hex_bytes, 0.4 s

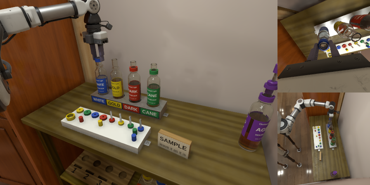R -203 220 758, 0 100 1, 86 1 -51, 35. Base. Camera 457, -2 48 88, 100 4 0

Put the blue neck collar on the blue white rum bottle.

8007FD8E8800800800FFC800800800
